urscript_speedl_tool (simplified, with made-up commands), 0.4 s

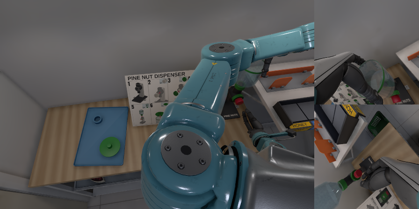R 381 647 373, -17 -8 98, 29 95 13, 5, tips 15 37 125, 21 57 126, 4 56 125. L 384 496 516, 1 100 0, 38 0 -93, 96, tips 15 15 122, 21 -108 123, 4 -107 125. Base. Camera 836, -2 84 55, 100 3 0

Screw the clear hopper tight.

right: speedl(in_tool([0.000, 0.000, 0.000, 0.00, 0.00, 0.00]), a=5)
right: rq_move(242)
right: set_thumb([0.000, 0.000, 0.000])
right: set_index([0.000, 0.000, 0.000])
right: set_middle([0.000, 0.000, 0.000])
left: speedl(in_tool([0.000, 0.000, 0.001, -0.01, -0.01, 0.95]), a=5)
left: rq_move(22)
left: set_thumb([0.000, -0.002, -0.002])
left: set_index([0.000, -0.003, -0.003])
left: set_middle([0.000, 0.017, 0.000])
set_base([0.000, 0.000, 0.000])
